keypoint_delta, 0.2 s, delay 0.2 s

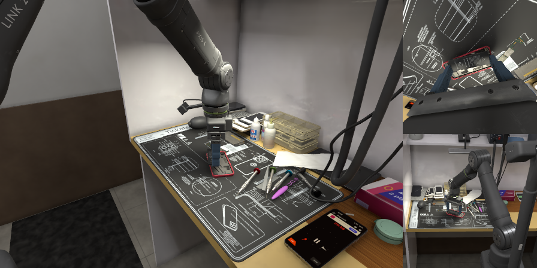R 34 359 610, 0 100 0, 0 0 100, 87. Camera 394, -1 44 90, 100 2 0

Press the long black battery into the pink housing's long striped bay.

R508506488512501511489501490
